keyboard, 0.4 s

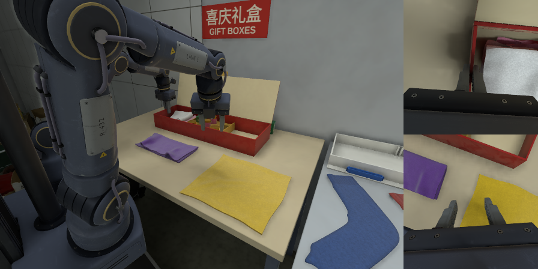R 28 268 610, 6 93 37, 98 0 -18, 50. L -201 372 1086, 5 100 7, 82 0 -57, 5. Base. Camera 433, -1 44 90, 100 3 0

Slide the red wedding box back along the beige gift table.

L> a27 w19 x5
